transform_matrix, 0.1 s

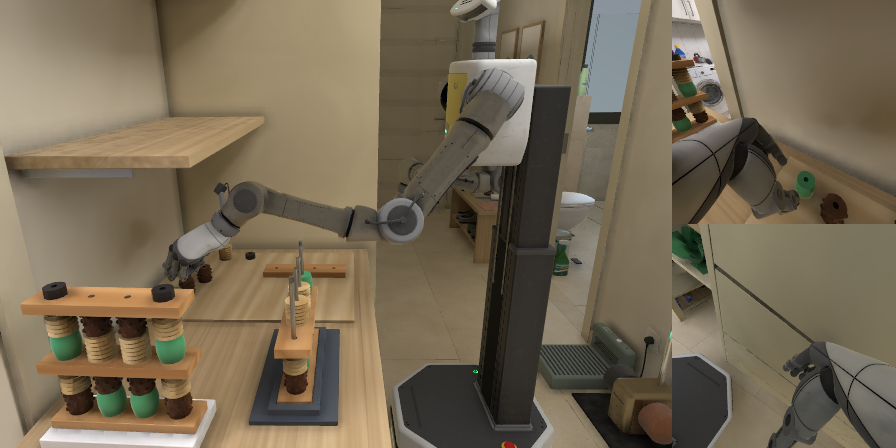R 223 -246 842, -38 0 -93, 93 2 -38, 104, tips 9 -10 133, 25 112 135, 7 113 135, -11 113 131. L 808 432 985, 38 -39 -84, -67 -74 4, 24, tips 14 -23 134, 16 -78 136, 7 -47 80, -11 -43 71. Base. Camera 446 1361 1400, 2 -95 -31, -100 -2 -1
right matrix: -0.017 0.926 -0.377 0.223 1.000 0.016 -0.005 -0.246 0.002 -0.377 -0.926 0.842; gripper: 0.104; thumb: 0.009 -0.010 0.133; index: 0.025 0.112 0.135; middle: 0.007 0.113 0.135; ring: -0.011 0.113 0.131
left matrix: 0.640 -0.668 0.379 0.808 -0.547 -0.743 -0.387 0.432 0.540 0.041 -0.841 0.985; gripper: 0.024; thumb: 0.014 -0.023 0.134; index: 0.016 -0.078 0.136; middle: 0.007 -0.047 0.080; ring: -0.011 -0.043 0.071
base: 0.000 0.000 0.000

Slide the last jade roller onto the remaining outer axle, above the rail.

right matrix: -0.016 0.926 -0.377 0.223 1.000 0.016 -0.005 -0.246 0.001 -0.377 -0.926 0.842
left matrix: 0.629 -0.678 0.380 0.830 -0.557 -0.735 -0.388 0.429 0.542 0.032 -0.840 0.965
